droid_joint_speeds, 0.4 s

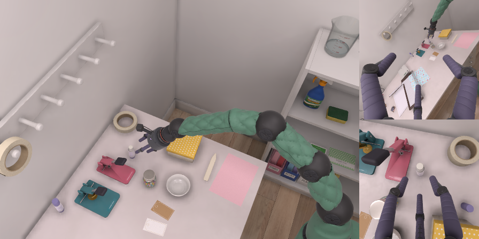R joints 45 28 11 73 -2 17 130, 565 -704 103, 54 -31 -79, -9 -95 31, 53. L joints -7 -9 14 100 56 62 77, 458 23 494, 24 -92 -30, -97 -21 -14, 102. Torso joints 86. Camera 697 34 1353, -21 -54 -81, -94 33 3

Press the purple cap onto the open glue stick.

[0.01, 0.15, -0.03, -0.15, 0.02, 0.02, -0.02, 0.48, 0.00, 0.00, 0.00, 0.00, 0.00, 0.00, 0.00, 0.00, 0.000]
